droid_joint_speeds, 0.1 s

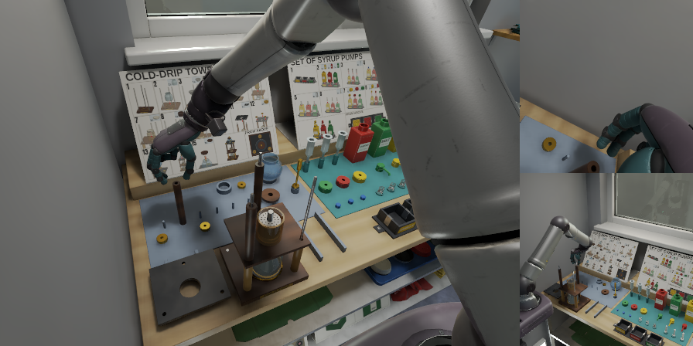R joints 0 52 9 76 41 50 -102, 614 177 966, 1 3 -100, 15 99 3, 34, tips 15 22 124, 24 72 126, 6 71 126, -10 40 66, -21 39 59. Torso joints 749. Base. Camera 93 226 1383, 69 -36 -63, -41 -91 6

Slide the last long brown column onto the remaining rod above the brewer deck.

[0.04, 0.18, 0.06, -0.01, 0.02, -0.14, -0.13, 0.73, 0.001, 0.021, 0.000, 0.000, -0.036, 0.000, 0.000, -0.031, 0.000, 0.000, 0.000, 0.000, 0.000, 0.000, 0.000, 0.000, 0.000, 0.000, 0.00]
